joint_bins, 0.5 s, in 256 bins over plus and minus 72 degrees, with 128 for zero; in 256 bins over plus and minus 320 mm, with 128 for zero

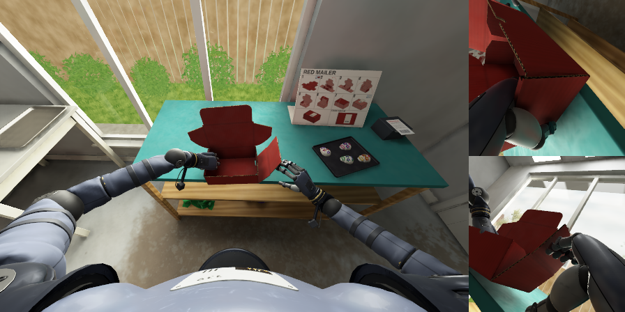R joints -3 51 -36 92 12 45 27, 453 -188 882, 60 68 -42, 27 33 91, 86, tips 15 -4 124, 21 96 125, 4 98 125, -13 98 122, -28 97 106. L joints 43 42 -70 95 -119 35 123, 545 115 818, 54 3 -84, 4 100 6, 3, tips 15 -38 122, 17 -56 123, 5 -56 123, -13 -55 121, -28 -58 110. Torso joints 746. Base. Head 0 53. Camera 122 0 1449, 61 0 -79, 0 -100 0

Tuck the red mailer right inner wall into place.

159 125 108 118 98 135 134 247 128 127 128 128 130 128 128 129 128 128 129 128 128 129 128 128 128 128 128 128 128 128 0 128 128 128 128 128 128 128 128 128 128 128 128 128 128 128 128 128 128 128 128 128
